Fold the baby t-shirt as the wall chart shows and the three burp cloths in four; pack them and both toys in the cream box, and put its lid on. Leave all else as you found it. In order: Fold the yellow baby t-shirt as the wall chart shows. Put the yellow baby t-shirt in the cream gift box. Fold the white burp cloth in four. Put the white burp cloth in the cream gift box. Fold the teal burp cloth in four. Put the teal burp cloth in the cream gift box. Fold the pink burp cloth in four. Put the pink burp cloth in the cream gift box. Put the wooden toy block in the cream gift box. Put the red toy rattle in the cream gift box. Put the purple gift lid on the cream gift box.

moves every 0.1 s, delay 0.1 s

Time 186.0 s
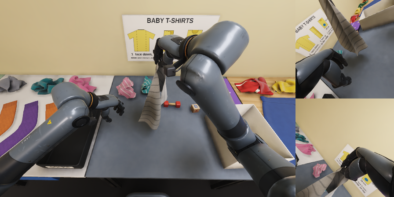C549 R509562345482590539462457582000t516544621i524557624m506557623r487553621e577602288 L462617329501600500433501426036t516480624i526428625m506427625r485427621e389600248 E500549

hold
hold
hold
hold
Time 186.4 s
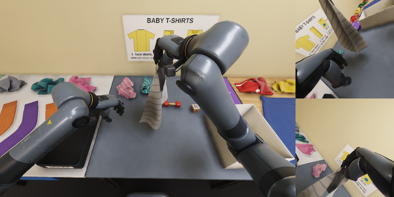C549 R509562345482590539462457582000t516544621i524557624m506557623r487553621e577602288 L462617329501600500433501426036t516480624i526428625m506427625r485427621e389600248 E500549

hold
hold
hold
hold
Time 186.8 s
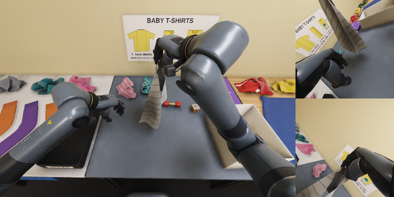C549 R509562345482590539462457582000t516544621i524557624m506557623r487553621e577602288 L462617329501600500433501426036t516480624i526428625m506427625r485427621e389600248 E500549

hold
hold
hold
hold
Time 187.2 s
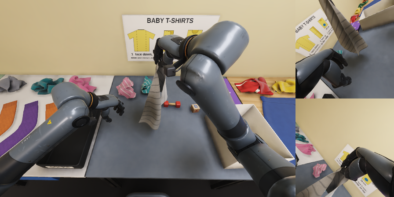C549 R509562345482590539462457582000t516544621i524557624m506557623r487553621e577602288 L462617329501600500433501426036t516480624i526428625m506427625r485427621e389600248 E500549

hold
hold
hold
L500500500499499498500i500499500m500499500r500499500
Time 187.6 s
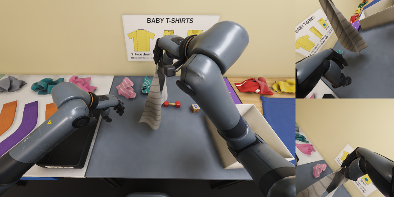C549 R509562345482590539462457582000t516544621i524557624m506557623r487553621e577602288 L462617329501600500433501426036t516480624i526428625m506427625r485427621e389600248 E500549

L499500501498497496500t500501500
L499500501496496494500m500499500r500499500
L499500500495495492500t500502500i500498500m500498500r500498500
L499500501495493490500
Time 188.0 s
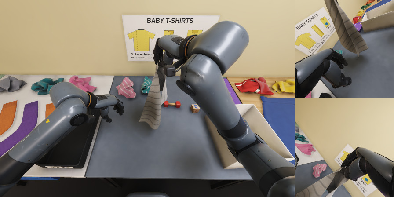C549 R509562345482590539462457582000t516544621i524557624m506557623r487553621e577602288 L462617329508600496437502423037t516480624i526427625m506426625r485426621e390601247 E500549

L499501501494492488500m500498500
L499501501493492488500t501501500i500499500r500499500
L498501501493492488500t501502500i500498500m500498500r500498500
L499501501493493488500t500502500m500499500
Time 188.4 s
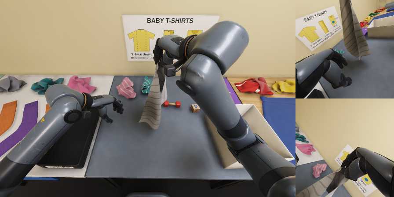C549 R509562345482590539462457582000t516544621i524557624m506557623r487553621e577602288 L462617330526596489447505416041t517482624i526425625m506424625r485424621e392604243 E500549

L499501501493492488500t500502500m500499500r500498500
L500502501494492488500i500499500m500499500
L500502501494492488500t500502500i500498500m500498500r500498500
L500502500493492488500r500499500
